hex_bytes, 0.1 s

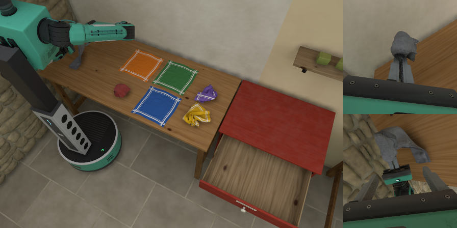R -735 1326 1507, -62 75 25, 52 62 -58, 95. L -818 1412 1578, 60 11 79, 56 64 -52, 4. Base. Camera 2385, -3 85 52, 100 4 0

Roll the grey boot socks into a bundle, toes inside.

80080080080080080022A7FA7FF7D17FA80085AFFD800800800
